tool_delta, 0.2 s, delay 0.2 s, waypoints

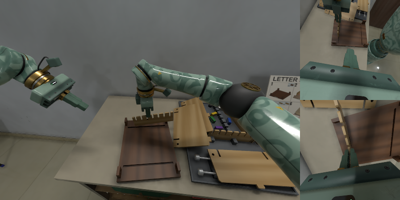R -8 366 345, 6 100 0, 6 0 -100, 5. L -239 254 276, 70 71 -7, -9 0 -100, 0. Base. Head 0 39. Camera 1259, 0 63 78, 100 0 0

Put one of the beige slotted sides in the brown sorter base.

R485500507499494500495 L500500500 B500500500
